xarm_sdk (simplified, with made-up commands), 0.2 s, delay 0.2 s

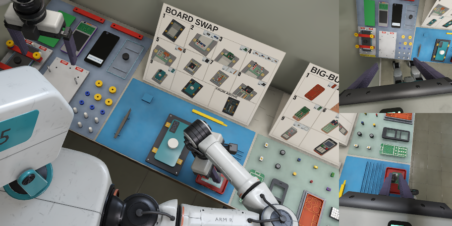R 279 -445 898, -10 -41 -91, -97 24 0, 24. L 428 105 1168, 0 0 -100, 0 -100 0, 128. Base. Camera -85 -278 2031, 43 2 -90, 20 -98 7
right.set_servo_cartesian([278.5, -445.1, 898.5, -179.8, -24.8, -103.7])
right.set_gripper_position(157)
left.set_servo_cartesian([427.7, 105.3, 1167.8, 180.0, 0.0, 0.0])
left.set_gripper_position(850)
base.move(0.0, 0.0, 0.0)

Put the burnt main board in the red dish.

right.set_servo_cartesian([278.6, -444.9, 970.3, -179.9, -24.9, -103.7])
left.set_servo_cartesian([427.6, 105.2, 1167.5, 180.0, 0.0, 0.0])
